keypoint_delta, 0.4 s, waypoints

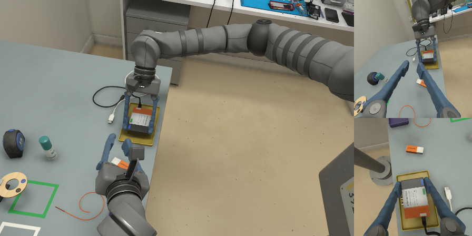R -51 664 504, -6 87 -50, -99 0 12, 64. L -84 542 355, -21 35 91, 89 46 3, 24. Camera 1500, 9 77 64, 99 -11 0

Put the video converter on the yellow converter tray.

R499508500487500502512500499 L500500500
